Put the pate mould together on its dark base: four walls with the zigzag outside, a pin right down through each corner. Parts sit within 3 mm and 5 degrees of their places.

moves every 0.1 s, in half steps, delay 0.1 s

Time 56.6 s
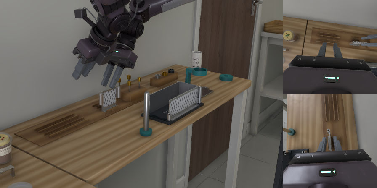C520 R476605554465581453420500560024e570521592 L461582512453582532557500582024e493484422

R504522500e482492491
R504520502e482492487
R504512502
R504502500500500500500
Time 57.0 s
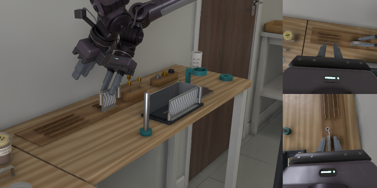C520 R476611554465581454420499560024e568520590 L461582511453582532557500582024e493484422

hold
R504496500500500500476
hold
hold
hold
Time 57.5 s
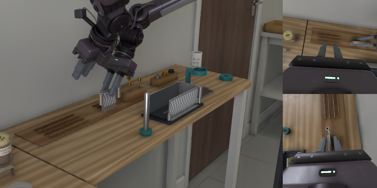C520 R476611554465581454420500560024e568520590 L460582511453582532557500582024e493484422

hold
hold
hold
hold
R505474498500502500500
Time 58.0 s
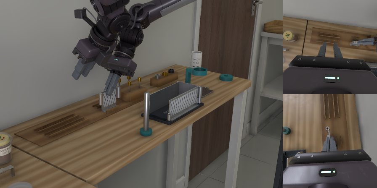C520 R476611554465581454420500560002e568520590 L460582511453582532557500582024e493484422

R508452497500506500500
R517450493500516500500
R526458488502528501500
R530466486501534503500 L504498500
